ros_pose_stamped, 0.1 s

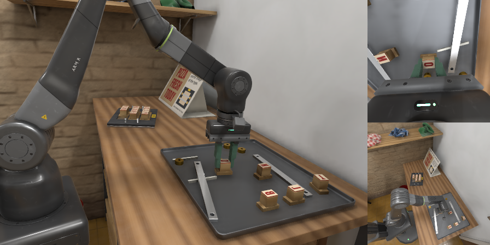R 530 -191 43, 0 0 -100, -93 37 0, 29. Base. Camera 78 -677 365, 51 80 -31, 85 -52 5
pose: {position: {x: 0.5301, y: -0.1913, z: 0.0429}, orientation: {x: 0.559, y: -0.829, z: -0.002, w: 0.000}}
gripper: {position: 0.0288}
base: {forward: 0.0000, left: 0.0000, turn_left: 0.000}

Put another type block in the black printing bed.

pose: {position: {x: 0.5275, y: -0.1800, z: 0.0762}, orientation: {x: 0.559, y: -0.829, z: -0.001, w: 0.000}}
gripper: {position: 0.0000}
